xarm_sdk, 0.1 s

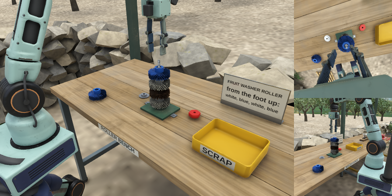R 500 -181 282, 0 1 -100, -20 -98 -1, 54. Base. Camera -227 -634 523, 72 51 -48, 55 -83 -5
arm.set_servo_cartesian([499.8, -181.2, 281.6, -179.4, -0.1, -11.6])
arm.set_gripper_position(334)
base.move(0.0, 0.0, 0.0)

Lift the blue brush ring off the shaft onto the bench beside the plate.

arm.set_servo_cartesian([493.5, -194.2, 244.5, -179.7, -0.1, -12.2])
